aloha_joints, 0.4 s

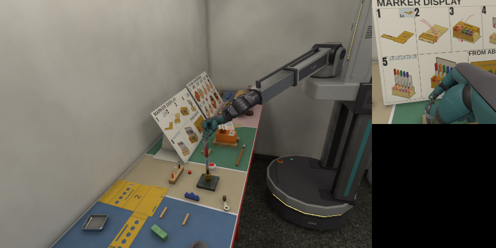R joints -50 78 232 -46 -44 117, 660 601 898, 31 54 -78, 87 -49 0, 0, tips 16 42 122, 17 60 122, 6 36 83, -8 29 70, -16 30 60. Torso joints 691. Base. Camera 422 1483 1413, 32 -84 -43, -94 -32 -9
[-0.874, 1.366, 0.232, -0.796, -0.775, 2.035, 0.00, 0.016, 0.042, 0.122, 0.017, 0.060, 0.122, 0.006, 0.036, 0.083, -0.008, 0.029, 0.070, -0.016, 0.030, 0.060, 0.691, 0.000, 0.000, 0.000]

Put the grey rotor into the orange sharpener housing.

[-0.875, 1.413, 0.213, -0.774, -0.822, 2.006, 0.00, 0.017, 0.060, 0.114, 0.019, 0.044, 0.117, 0.007, 0.034, 0.079, -0.008, 0.028, 0.066, -0.016, 0.030, 0.059, 0.692, 0.000, 0.000, 0.000]
